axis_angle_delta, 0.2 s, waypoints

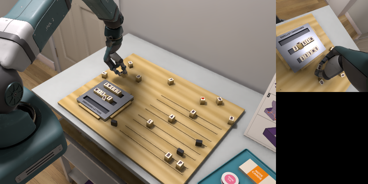R 589 196 896, 12 -59 -80, -20 77 -61, 10, tips 15 27 125, 15 61 125, 6 44 71. Base. Camera -41 -484 1627, 54 50 -68, 67 -74 -1

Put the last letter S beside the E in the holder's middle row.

position: -3.3 -1.9 0.0; rotation: -0.06 0.38 0.92 23.8; gripper: 0.0; thumb: 0.0 0.3 -0.1; index: 0.0 -0.2 -0.1; middle: 0.0 0.0 0.0
